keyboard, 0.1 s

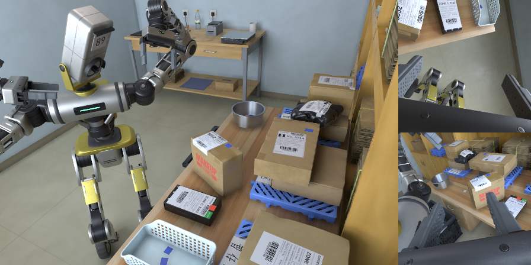R -470 321 790, 91 26 32, 33 1 -94, 58. L -164 318 981, -1 82 -57, -77 -37 -51, 110. Camera 783, -4 54 84, 100 7 0

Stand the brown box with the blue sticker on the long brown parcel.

R> d13 f18 w4 e1 j1 x40 L> d10 f10 s6 l1
